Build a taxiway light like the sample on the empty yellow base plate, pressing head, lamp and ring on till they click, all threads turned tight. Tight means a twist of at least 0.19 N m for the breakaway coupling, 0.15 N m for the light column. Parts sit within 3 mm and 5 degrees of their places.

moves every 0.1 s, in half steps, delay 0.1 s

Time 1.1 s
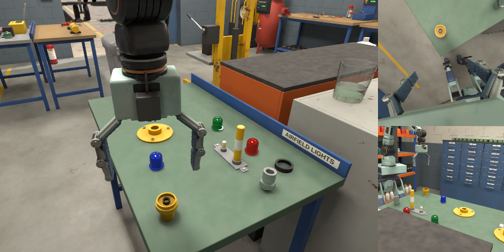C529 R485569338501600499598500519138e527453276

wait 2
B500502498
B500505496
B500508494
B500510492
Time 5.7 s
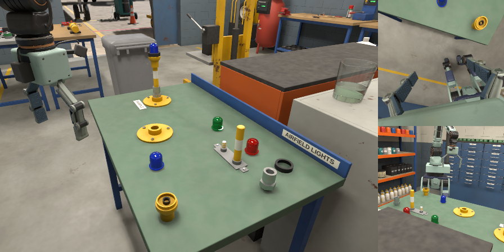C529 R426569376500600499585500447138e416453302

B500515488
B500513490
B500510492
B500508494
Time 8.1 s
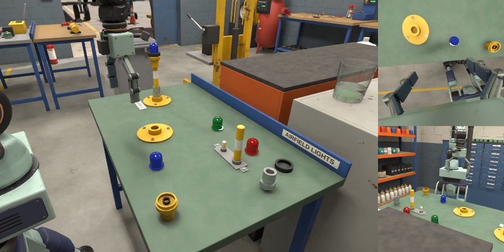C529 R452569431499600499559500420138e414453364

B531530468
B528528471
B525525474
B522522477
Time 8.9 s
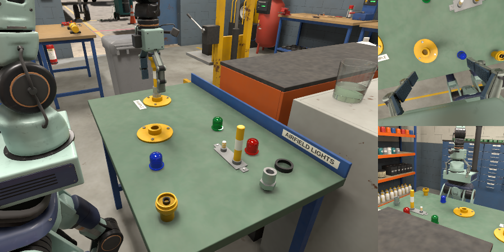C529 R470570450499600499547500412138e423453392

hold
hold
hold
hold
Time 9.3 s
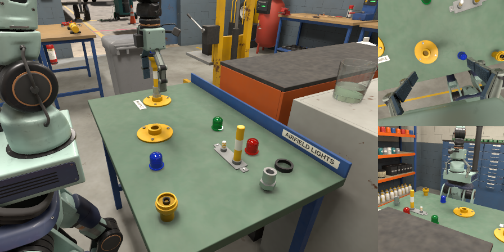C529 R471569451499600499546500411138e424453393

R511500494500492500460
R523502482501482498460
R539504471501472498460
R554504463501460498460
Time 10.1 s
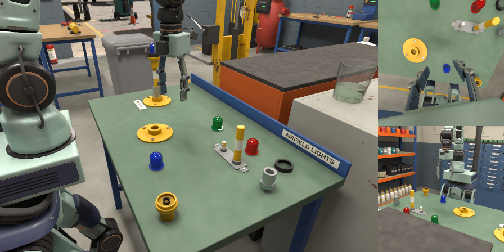C529 R490572438499600500583501444070e429454393

R580520442499438497500
R580520442499438497500
R580522442498436499500
R580524443498436499500
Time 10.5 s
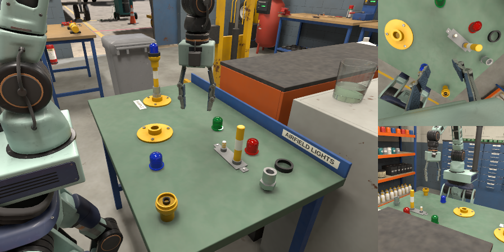C529 R508576426499600500599501488070e440457394

R580526443499438497500
R578528443499438497500
R578530443499436497500
R579532445499438497500
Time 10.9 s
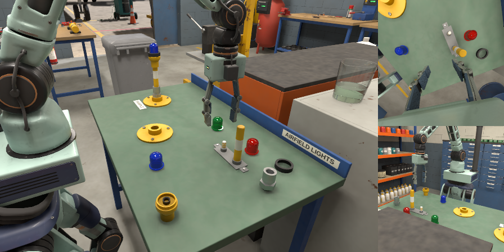C529 R525582414499600500594501535070e454463392

R577534444499438497500
R576534446501438498500
R574538445501436498500
R574540445499438497500
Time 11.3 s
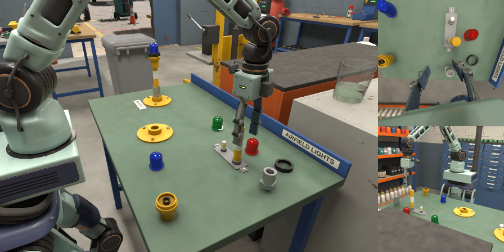C529 R543590402499600500566500575070e468472386

R564538454499446497500
R551534464499454497500
R537528475499466497500
R523522484499478497500
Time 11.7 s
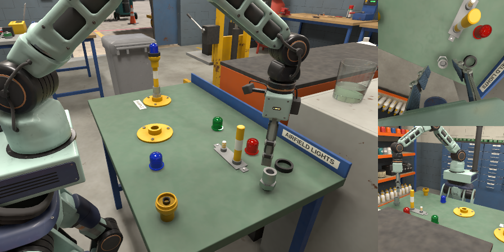C529 R556598393499600500533500594070e480483379

R510510493
R503502499500498500500
hold
hold
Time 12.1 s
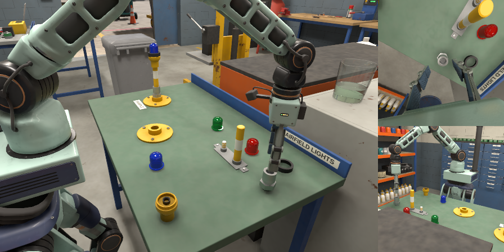C529 R558600391500600500526500597070e483486377

R501508507501500498490
R504518511
R505530509
R503540503
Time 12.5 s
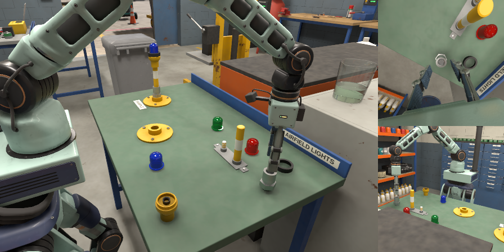C529 R559603393500600500526500597060e484487378

R500544500
R500542500
R500536500
R500528500
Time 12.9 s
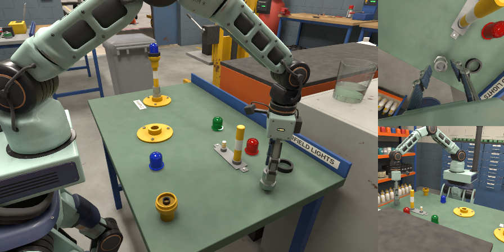C529 R559612393500600500526500596060e487492378

R500518500
R500510500
R500506500
R500504500
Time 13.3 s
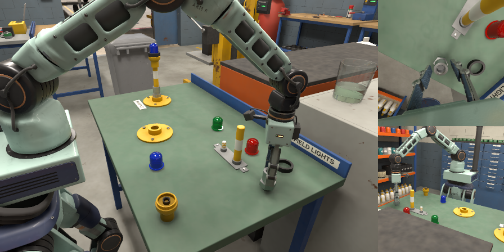C529 R559616393500600500526500597060e488494378

hold
hold
R500500500500500500460
R500500500500500500460
R500500500500500500460
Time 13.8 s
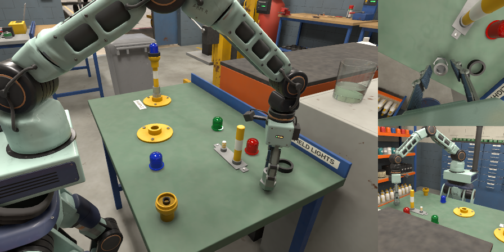C529 R559616393500600500526500597057e489494378

R500500500500500500460
R499500502500500500490
R499500502500500500490
R500500500500500500490
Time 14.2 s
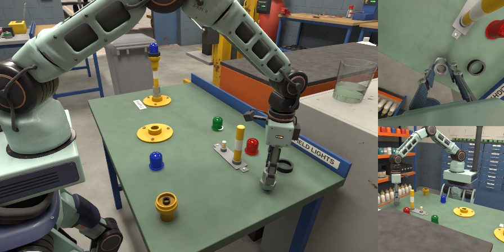C529 R559616393500600500526500596037e489494378

hold
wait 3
R500494500
R496486500
R479480504500492500500
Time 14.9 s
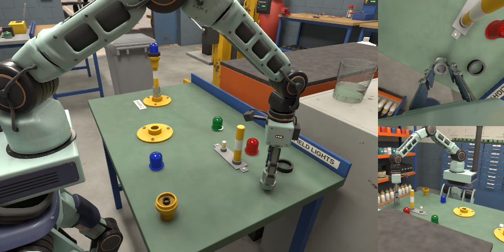C529 R559616393500600500526500596037e488494378

R457478507500486500500
R434478515500480500500
R418480523499474502500
R407484531499470502500
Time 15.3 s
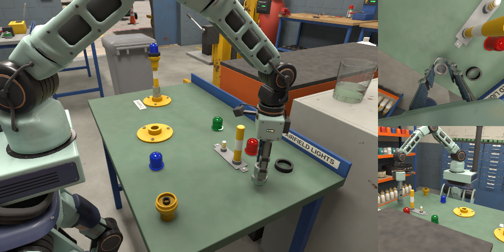C529 R550612395501600501517499599037e483486378

R405488537499470502500
R405488541499470502500
R408488545499470502500e458462506
R412488551499470502500
